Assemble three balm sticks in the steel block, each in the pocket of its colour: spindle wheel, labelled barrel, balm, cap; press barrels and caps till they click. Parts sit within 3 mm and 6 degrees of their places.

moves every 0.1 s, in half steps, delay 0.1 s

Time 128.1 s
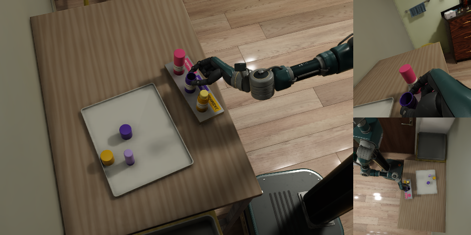C562 R518747416415550486484499599015t520526624i516568625m506545563r490543556l478542551e641709418

Rt500499500i500502500
Rt500494500i500505500m500500502r500499501l500499501
Rt498491500i500509500m500499506r500500503l500500503
R501498498t497493500i500506500m500498507r500499504l500499504
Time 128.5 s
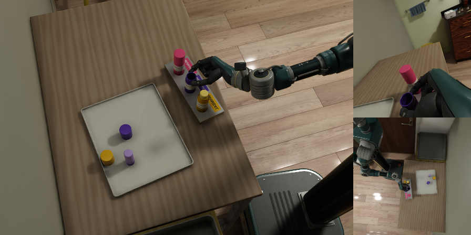C562 R518747416415550486484500599020t519523624i515571625m506545563r490543556l478542551e642709418

Rt497497500i500502500m500499507r500499503l501498506
R501496498t497500500m500500505r500497504
R500478496r500498504l500500502
R498456490m500501502r500498503l500500502
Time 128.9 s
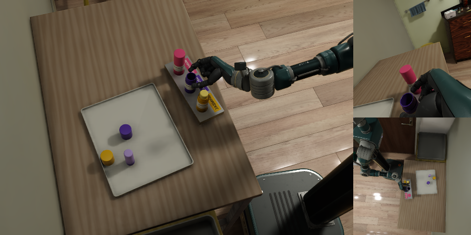C562 R518746416415550486484500599028t516517625i515577626m506543572r490541561l478540557e642709418

R483442469500498500500r500500502e481504505
R465440444r500500502e460514492
R452462422500496500500e445526466
R445488408500496500500r500501501e438530446
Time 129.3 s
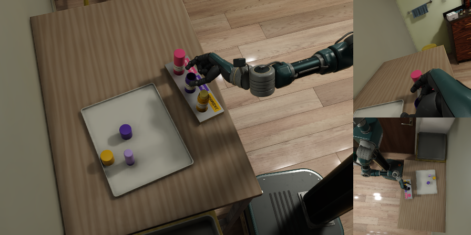C562 R514735410415550485483500599028t515517625i515577626m506544574r490540565l478540559e637711418

R442504405500496500500l501499500e435528438
R442510405500496500500e427520452
R444516405500496500500e420510469
R445516408500496500500e413502479
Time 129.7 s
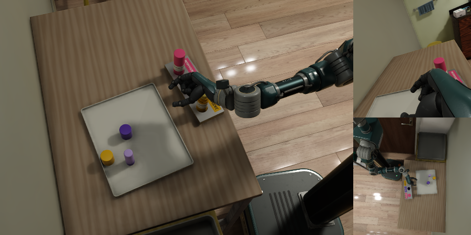C562 R501735389415550483480500598028t515517625i515577626m506544574r490540566l479539559e622717406

R445516408500496500500e419502465
R445514408500496500500e430502443
R447514409500494500500e439496434
R451512415e442490435
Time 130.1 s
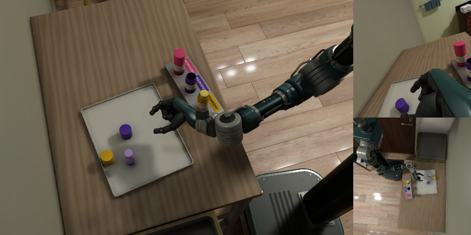C562 R488739369416550481478500597028t515517625i515577626m506544574r490540566l479539559e605717397

R463510433e452490448
R474506453500498500500
R488502478
hold
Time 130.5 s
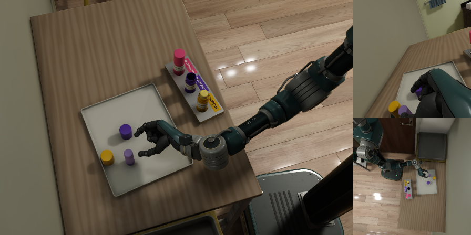C562 R479741354416550479476500597028t515517625i515577626m506544574r490540566l479539559e594715385

hold
hold
hold
R491508496t500502500i500498500
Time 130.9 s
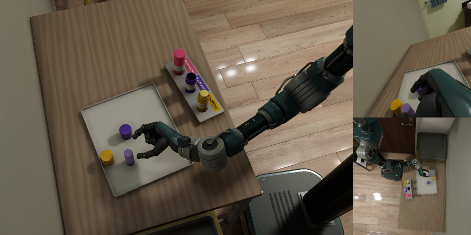C562 R478741354416550479475500597028t515517625i515577626m506544574r490540566l479539559e594715385

R482518492t501510499i501490499m500500499r500500499
R473528491t500502500i500497500m500500501r500500501
R472536490t500507499i500493499m500499500r500500499
R483534493t499498500i499502500m500500501r500500501
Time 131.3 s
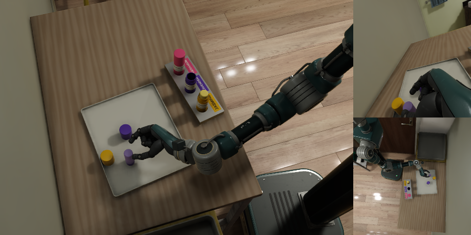C562 R474745353416550479475500597019t516523624i516570625m507544574r490540566l479539559e590714383

R495526496i500502500
R503514499
hold
R503500499
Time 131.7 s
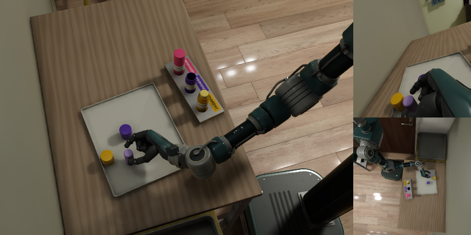C562 R472751352416550479475500597022t515521624i515572625m507544575r490540566l479539559e587712380

hold
Rt500503500i500498500
Rt500505500i500496500
hold
Rt500504500i500496500
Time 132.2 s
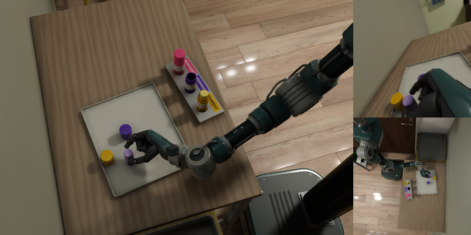C562 R472751352416550478475500597016t515525624i515569625m507544575r490540566l479539559e587712380

Rt500503500i500496500
Rt500503500i500496500
Rt500504500i500496500
Rt500501500i500499500
Rt500506498i500494498m500500498r500500499
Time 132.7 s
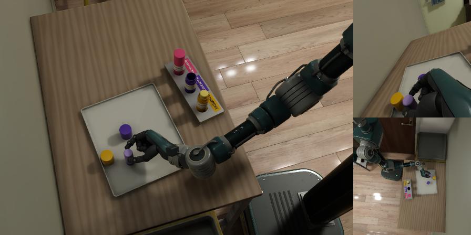C562 R472751352416550478475500597012t515528624i515566626m507544575r490540566l479539559e587712380

Rt501512497i502488497m500500497r500500497l500500498
R503496499t501515496i502485496m500500497l501500497
R503478499i502486496m500500497r500500497
R506456502t502516495i502485495m500500497r500500497l501501497
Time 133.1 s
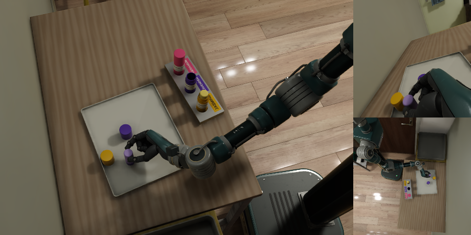C562 R472751352416550479475500597010t515529624i516564625m507544572r490540564l479539557e587713381

R518436520m500500497r500500497
R533428542500504500500t502516496m500500497r500500497l500500498e532514539
R545436560499506502500t501515496m500500497r500500497l500500498e542514550
R553452572499506502500e541510569
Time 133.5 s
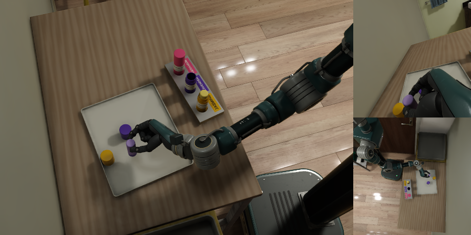C562 R475739357416551479476500597010t515529624i516564625m507544568r490540561l479540554e592715385

R560466579500506500500m500500497r500501497l500501498e540504586
R561476582500506500500
R561482584502506501500e563502556
R561484584502508501500m500501498r499501499l500501499e567498552
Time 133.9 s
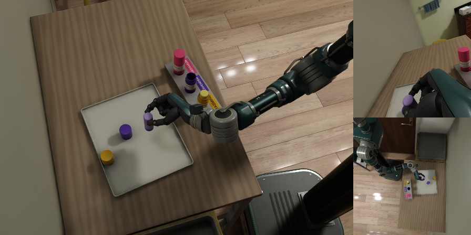C562 R488731374415550483481501598010t515529624i516564625m507544565r491541557l479540552e602716402

R563484584500508500500e565492557
R563484584500508500500e563486563
R561484584500508500500r500502499l500501500e563480563
R561482584501508503500e564474561
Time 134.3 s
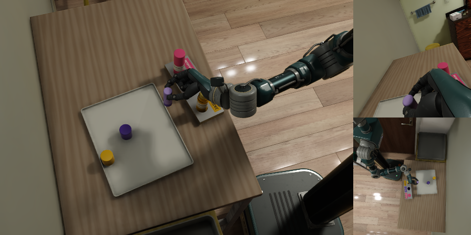C562 R501727393415551488486500599011t515529624i516564625m507545563r490541556l478541551e617714414

R560484581501508503500e564470559
R556486575500506500500
R542498554500504500500
R527508533500504500500
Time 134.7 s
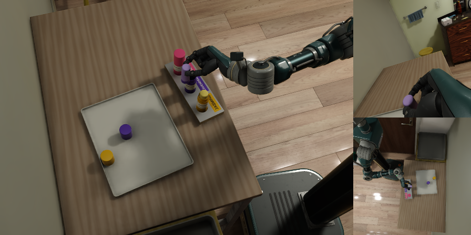C562 R514724411414550492491500600011t515529624i516564625m507545563r490543556l478542551e631708427

R512510514
R503504503
R501500498
hold
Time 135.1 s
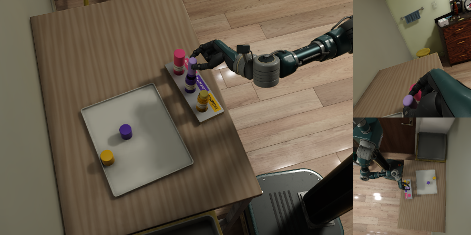C562 R517725416414550493492500600011t515529624i516564625m507545563r490543556l478542551e635706429

hold
R501504498
R501510498
R502512496
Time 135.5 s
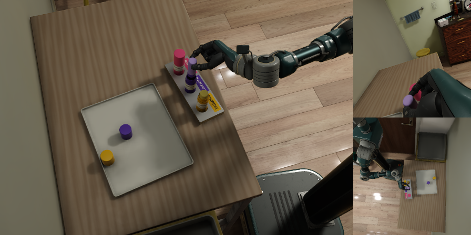C562 R517726416414550493492500600011t515529624i516564625m507545563r490543556l478542551e635706429

R503510497
R503510499
R501510498
R501508498e498498506
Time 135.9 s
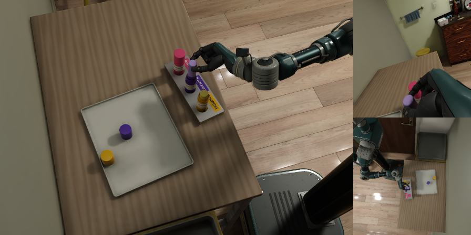C562 R517729416414550493492500600011t515529624i516564625m507545563r490543556l478542551e636706428

R501508498
R501508498
R501508498
hold
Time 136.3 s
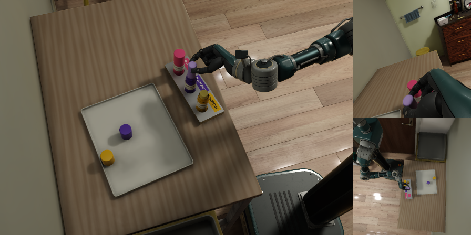C562 R517731416414550493492500600011t515529624i516564625m507545563r490543556l478542551e636707428

R503502499
Rt503516496
hold
hold
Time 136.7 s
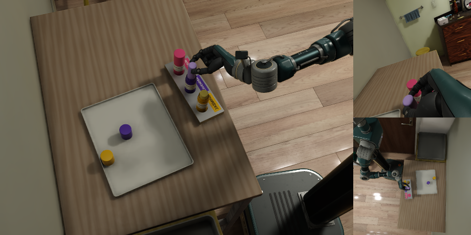C562 R517731416414550493492500600011t515529624i516564625m507545563r490543556l478542551e636707428

R501504498t502519494i503483494
R501508498t502527490i504475490
R502518496t502528489
R502526496i504474489
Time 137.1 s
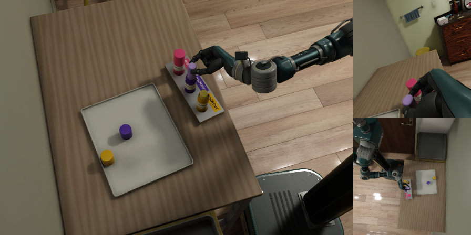C562 R517733416414550493492500600010t516529624i515564625m507545563r490543556l478542551e636707427

R502530496
R501532498e498500499
R503534499e497500501
R503532499
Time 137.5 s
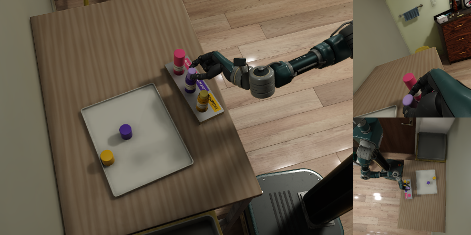C562 R517739416414550493492500600010t516530624i516564625m507545563r490543556l478542551e636707426

R503528497
R502522496
hold
hold
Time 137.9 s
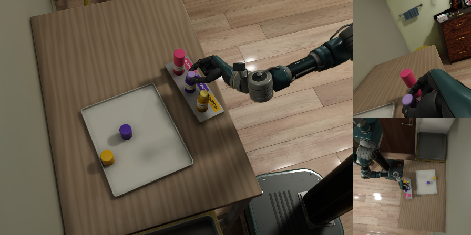C562 R518743416413549494492500600009t517530624i517564625m507545563r490543556l478542551e636708424

R501506498
R500502500
R501502498
R501502498
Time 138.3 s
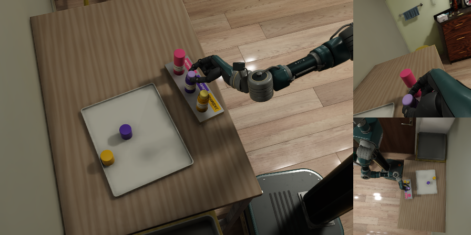C562 R517743416413550493492500600010t517530624i517564625m507545563r490543556l478542551e636708425

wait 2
R501500498t500514496i501486496
R501496498t501500500i500499500
R501496498t500499500i500501500
Rt501499500i501501500
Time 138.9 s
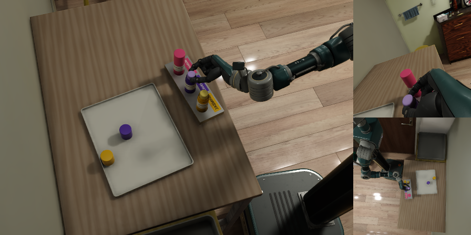C562 R517743416414550493492500600012t516528624i516565626m507545563r490543556l478542551e636708425

Rt500499500i500502500
Rt500498500i500502500
Rt500493500i500507500m500499504r500498504l501498502
Rt499494500i499505500m500499506l500499503
Rm500500506r500498507l501498505
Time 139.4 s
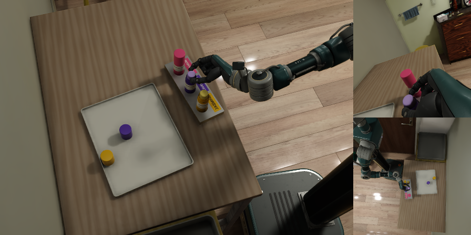C562 R517743416414550493492500600017t516525624i517569626m507545564r490542557l478541552e636708425

Rm499500506l500499504
Rm499499505r500500504
Rm500499504r500500502l500500502
Rm500500502r500500502
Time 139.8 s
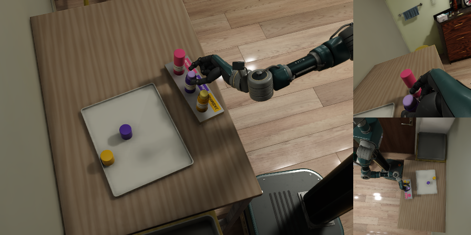C562 R517743416414550493492500600022t515521624i516573626m506543573r490541564l478540557e636708425

Rl500500502
Rr500500501
Rl501500501
R501496498t499498500i499503500
R500480496t499495500i499506500
R495462491t500495500e491496511
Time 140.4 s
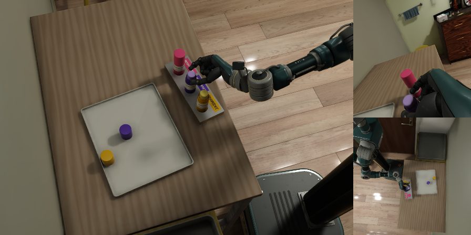C562 R517742416414550493492500600023t515520624i515573626m506543574r490540566l479540559e636708425

R475454472501498498500
R453458452501496498500
R438480435502496496500
R430504428502496496500e424526453
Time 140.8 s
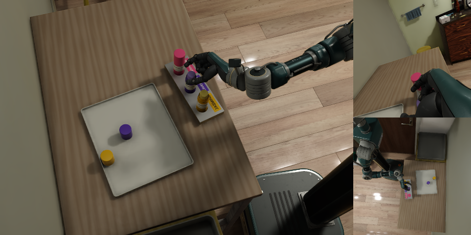C562 R512734411414551492491500600030t515516624i515578626m506544574r490540566l479540559e630710423

R428516427502496496500e421522450
R429518430500496496500e424516447
R432520429500494496500
R432520429502494496500
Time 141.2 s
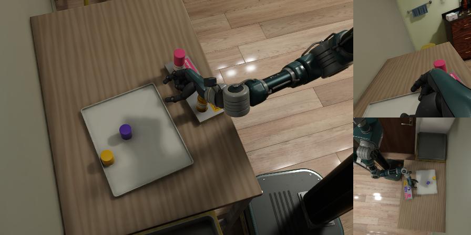C562 R496737395416554490488500599030t515516624i515578626m506544574r490540566l479540559e613715411

R433518431502496496500
R438516435500496496500e432494450
R453512450500496496500
R470508468
